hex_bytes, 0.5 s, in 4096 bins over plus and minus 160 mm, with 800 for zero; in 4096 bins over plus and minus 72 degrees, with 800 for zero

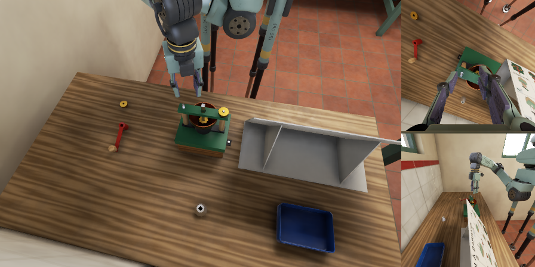R -49 476 390, -1 100 0, 97 1 23, 45. Base. Camera 725, -2 89 46, 100 2 0

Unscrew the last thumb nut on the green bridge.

567BA17B480A806A319FE800800800
